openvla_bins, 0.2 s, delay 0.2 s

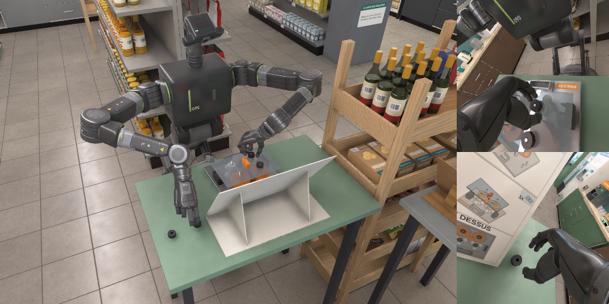R -124 219 1208, 1 78 63, 22 61 -76, 44, tips 15 17 124, 24 77 125, 6 77 125, -10 40 66, -21 39 59. L 95 4 1416, 2 78 63, 92 24 -32, 33, tips 15 -23 124, 24 -71 126, 6 -71 125, -10 -42 58, -22 -41 53. Base. Camera 992, -1 -78 -63

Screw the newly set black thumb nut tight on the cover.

128 128 128 128 128 128 118 128 128 128 128 128 128 128 128 128 128 128 128 128 128 128 128 127 128 126 73 83 90 128 128 128 128 128 128 128 128 128 128 128 129 128 128 129 128 128 128
